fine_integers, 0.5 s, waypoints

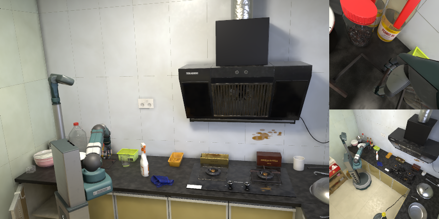R 405 600 77, -35 -20 -92, 68 62 -39, 52, tips 16 14 124, 20 81 125, 4 82 125. Base. Camera -515 -1575 1041, 57 79 -23, 80 -60 -5
40475,60013,7695,-11810,-26053,4891,5202,1566,1421,12416,2047,8086,12513,357,8161,12518,0,0,0

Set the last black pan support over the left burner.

33063,52037,13111,-9975,-27250,5595,3708,1602,3731,12015,2013,6312,12231,392,7105,12319,0,0,8
